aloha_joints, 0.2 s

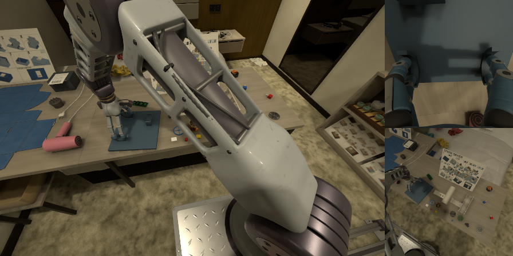R joints -39 50 82 0 48 -132, 794 411 42, -1 -1 -100, -99 16 0, 126, tips 18 -74 147, 18 74 147, -18 77 145, -18 -74 147. Torso joints 394. Base. Camera 292 174 560, 62 -12 -78, -20 -98 0
[-0.684, 0.872, 1.437, -0.005, 0.844, -2.295, 1.00, 0.018, -0.074, 0.147, 0.018, 0.074, 0.147, -0.018, 0.077, 0.145, -0.018, -0.074, 0.147, 0.394, 0.000, 0.000, 0.000]

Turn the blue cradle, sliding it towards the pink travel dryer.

[-0.697, 0.912, 1.362, 0.004, 0.874, -2.157, 1.00, 0.018, -0.074, 0.147, 0.018, 0.074, 0.147, -0.018, 0.067, 0.148, -0.018, -0.071, 0.148, 0.394, 0.000, 0.000, 0.000]
